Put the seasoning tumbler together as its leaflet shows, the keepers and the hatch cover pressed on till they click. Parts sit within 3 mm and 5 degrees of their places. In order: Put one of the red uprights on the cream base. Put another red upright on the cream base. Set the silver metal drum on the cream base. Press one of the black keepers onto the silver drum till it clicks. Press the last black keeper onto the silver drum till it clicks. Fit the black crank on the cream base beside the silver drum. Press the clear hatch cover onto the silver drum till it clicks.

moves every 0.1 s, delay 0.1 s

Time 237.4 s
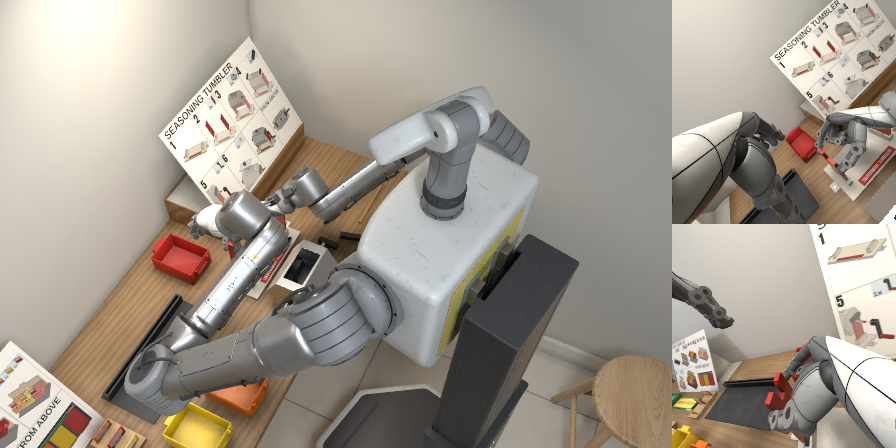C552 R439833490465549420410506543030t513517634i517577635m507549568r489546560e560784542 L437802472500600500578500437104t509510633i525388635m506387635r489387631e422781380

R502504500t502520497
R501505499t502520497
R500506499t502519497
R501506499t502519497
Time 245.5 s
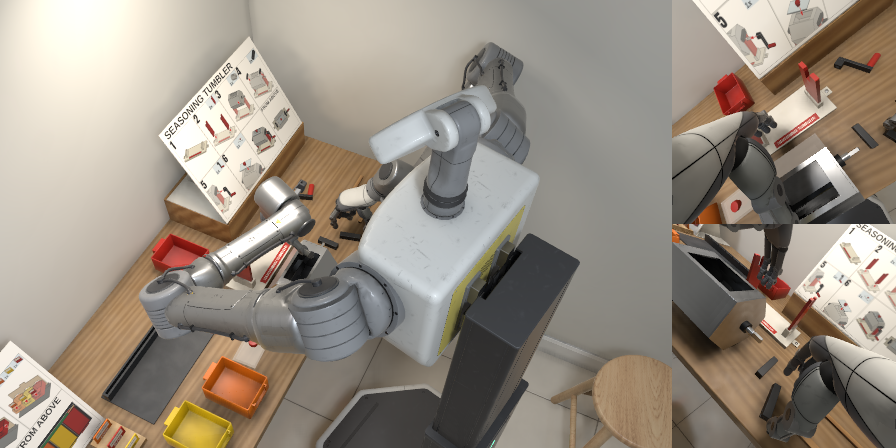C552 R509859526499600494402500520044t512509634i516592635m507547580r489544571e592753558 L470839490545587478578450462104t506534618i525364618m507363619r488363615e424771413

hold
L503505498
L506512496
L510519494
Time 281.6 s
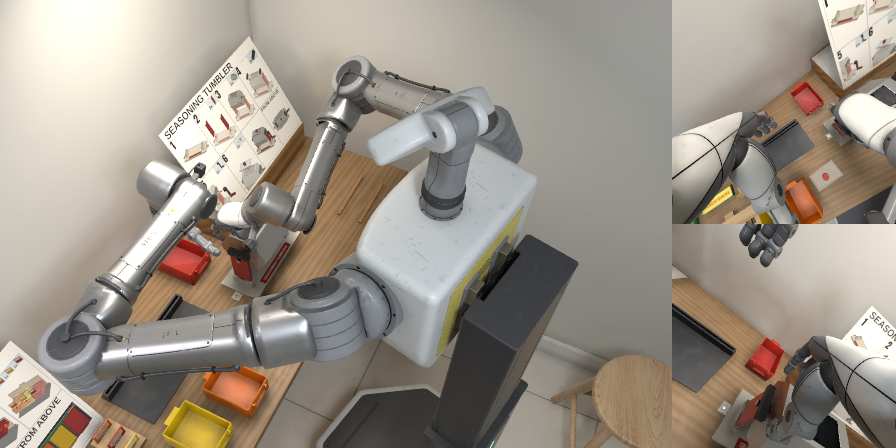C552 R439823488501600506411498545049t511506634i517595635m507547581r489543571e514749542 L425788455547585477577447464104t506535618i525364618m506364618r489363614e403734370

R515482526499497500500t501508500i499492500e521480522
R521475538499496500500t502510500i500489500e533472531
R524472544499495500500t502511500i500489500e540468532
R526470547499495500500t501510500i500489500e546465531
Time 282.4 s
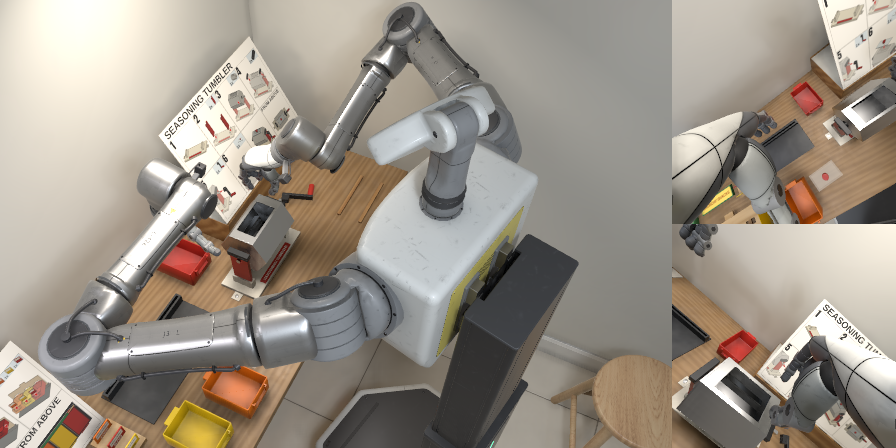C552 R455807519500600504406499534022t514524634i516578635m507547580r489543571e542729561 L425788455547585477577447464104t506535618i525364618m506364618r489363614e403734370

R527513549499494500500t500499500i500499500m499500500r500501500e547494509
R525527545499494500500t500503500i500499500m500500501r500500501e538504505
R522535540499495500500t499495502i499510502e529513502
R520541536499495500500e522519500
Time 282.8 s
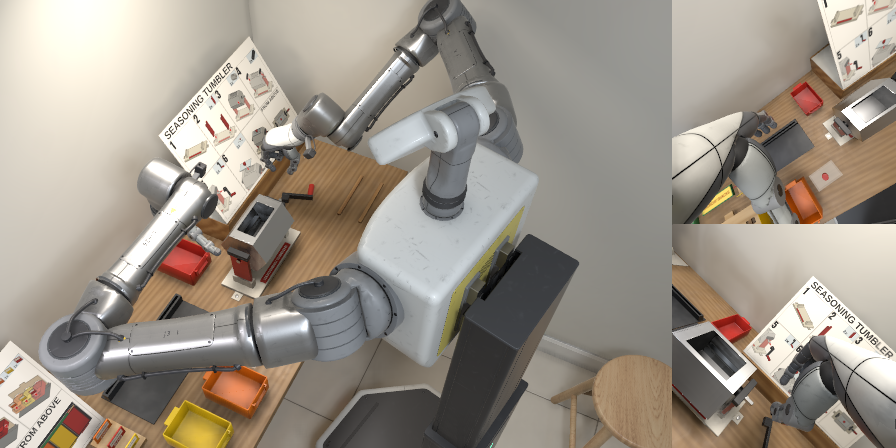C552 R466816540501600502403500524017t515527634i517572635m507547580r489544572e564727565 L426788456547585477577447464104t506535618i525364618m506364618r489363614e403734370

R519544533499495500500e518521499
R519545532499495501500e515522498
R519545533499496501500e512524497
R519545533499496500500e509526496
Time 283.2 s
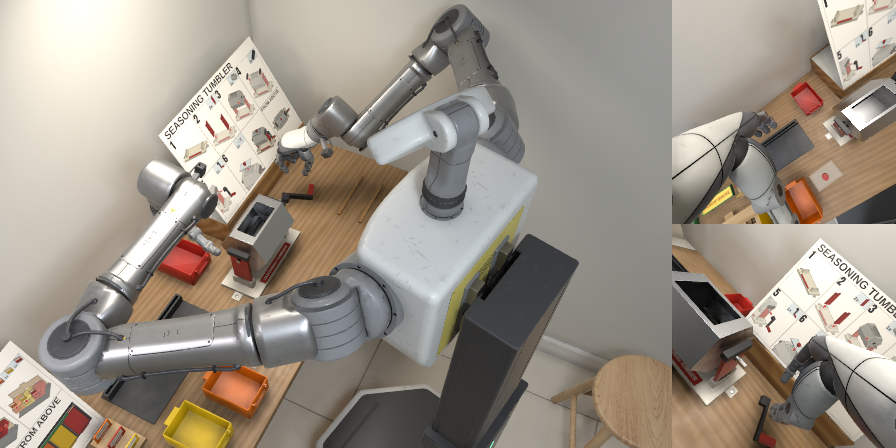C552 R474834554500600501402500517020t514525634i517576635m507547581r489543572e571735565 L425788456547585477577447464104t506535618i525364618m506364618r489363614e403734370

R518545531499495500500
R515544526500496501500
R512541520500497501500
R507533512
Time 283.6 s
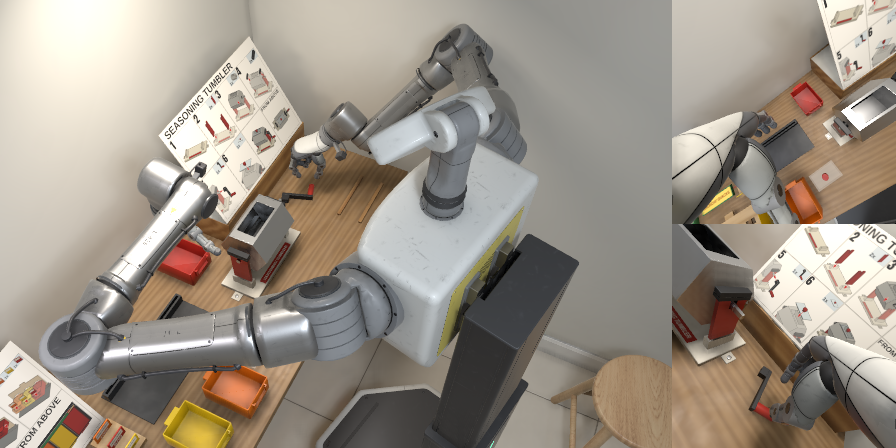C552 R480853566500600499401500511020t514525635i517576635m507547581r489543572e574747562 L426788456547585477577447464104t506535618i525364618m506364618r489363614e403734370

R503523504
R501512499
hold
R500499499
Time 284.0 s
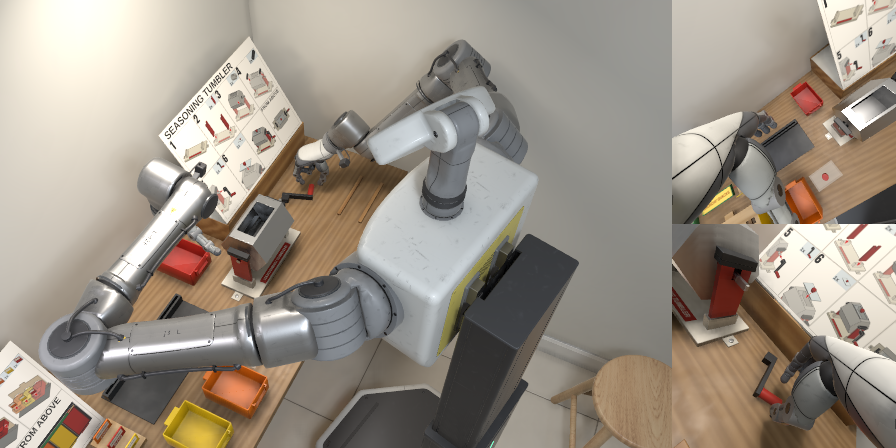C552 R481860567500600499401500511020t514525635i517576635m507547581r489543572e573753560 L425788456547585476577447464104t506535618i525364618m506364618r489363614e403734370

hold
hold
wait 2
R499499498
hold
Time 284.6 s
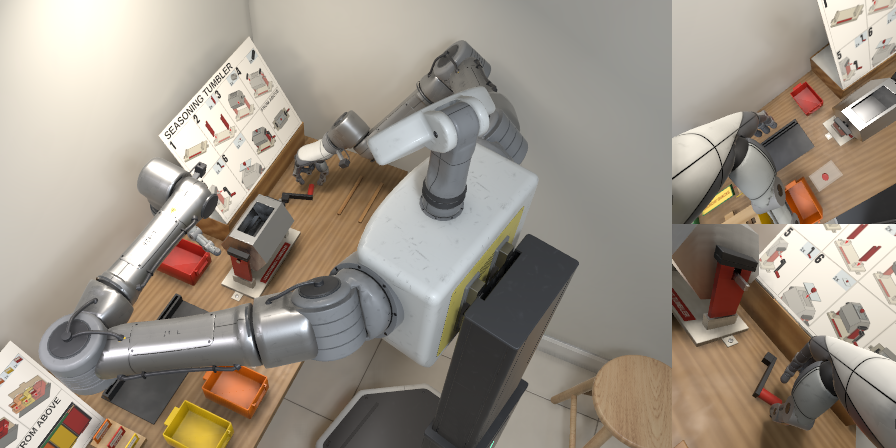C552 R481860567500600500401500511020t514525635i517576635m507547581r489543572e573753560 L425788456547585476577447464104t506535618i525364618m506364618r489363614e403734370

hold
hold
R501506498
R500512498
R500517497
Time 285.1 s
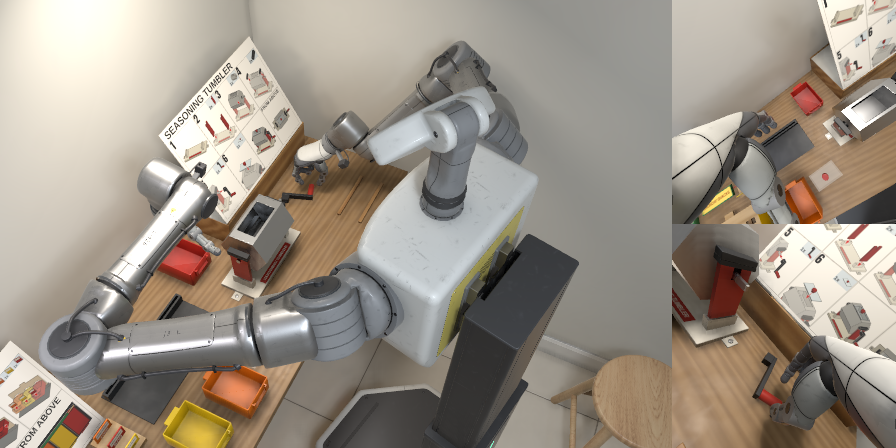C552 R481861567500600500401500511020t514525635i517576635m507547581r489543572e573756559 L425788456547585476577447464104t506535618i525364618m506364618r489363614e403734370

R500516498
R501513498
R501508499
R501504499
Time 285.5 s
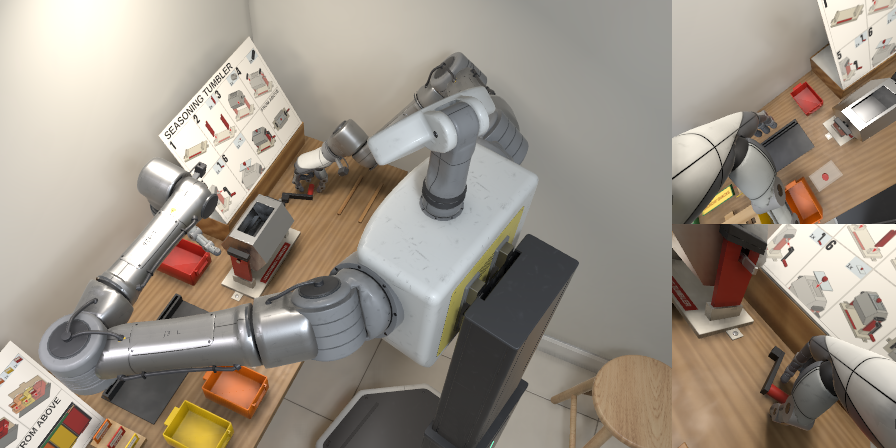C552 R480868566500600499401500511020t514525635i517576635m507547581r489543572e572761557 L425788456547585476577447464104t506535618i525364618m506364618r489363614e403734370

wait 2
Ri499500500
Rt501504500i500499500
Rt501507500i499496500
hold
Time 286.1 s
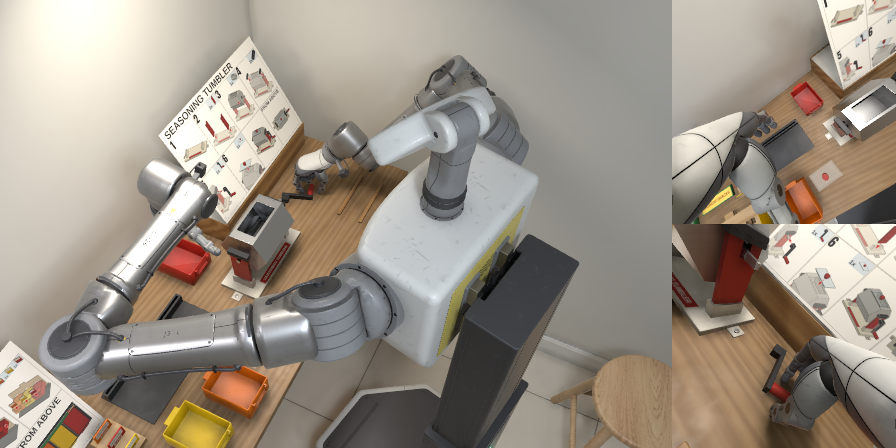C552 R480868566500600500401500511019t514526635i516575635m507547581r489543572e572761557 L425788456547585476577447464104t506535618i525364618m506364618r489363614e403734370

Rt501506500i500495500
Rt501506500i500495500
Rt501506500i501495500
Rt501507499i500495500
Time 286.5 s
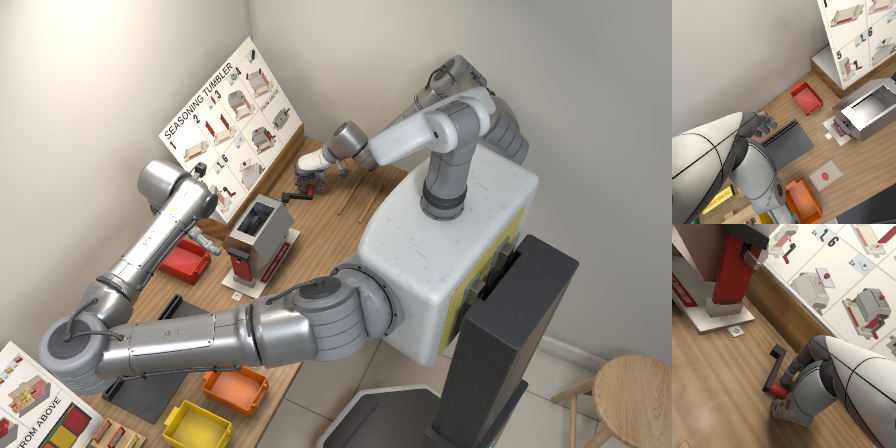C552 R480868566500600500401500511011t515531635i516570636m507547581r489543572e572761557 L426788456547585476577447464104t506535618i525364618m506364618r489363614e403734370

Rt501508499i500495500
Rt501507499i500495500
Rt500501500i500499500
Rt501511496i502489496m500500498r500500498
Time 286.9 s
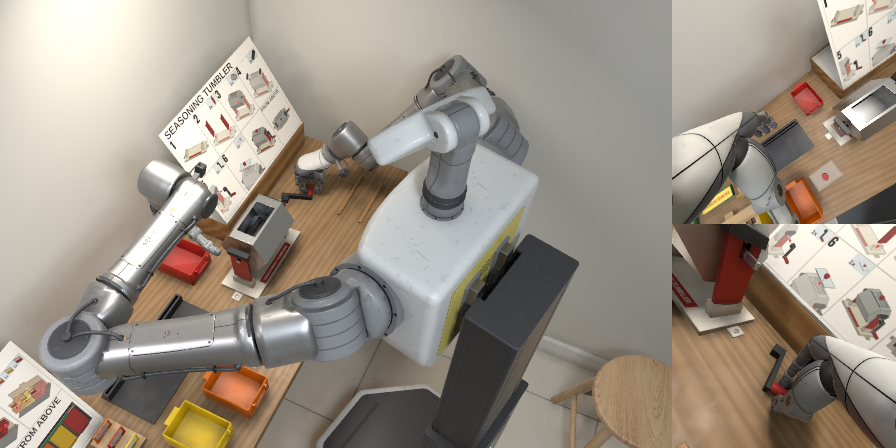C552 R480868566500600500401500511004t516536635i517566636m507547581r489543572e572761557 L425788456547585476577447464104t506535618i525364618m506364618r489363614e403734370

Rt502521492i504479492m500500496r500500497
Rt503528488i505473488r500500497
Rt503527489m500500497r500500497
Rt503527489i504473488m500500497r500500497
Rt503527489m500500497r500500497
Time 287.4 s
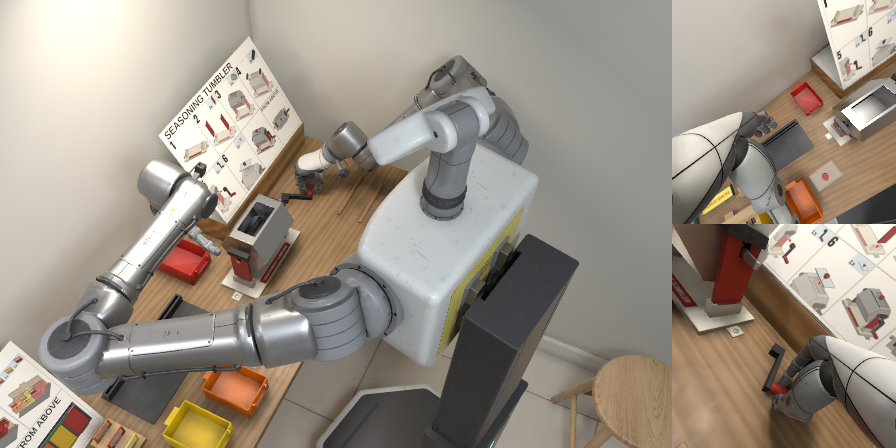C552 R480868566500600500401500511002t516538634i518564635m507547576r489544568e572762557 L425788456547585476577447464104t506535618i525364618m506364618r489363614e403734370

Rt503527489m500500497r500500497
R501498499t503527489m500500497r500501497
R502488498t503527489m500500497r500501497
R505479495t503527489m500500497r500501497
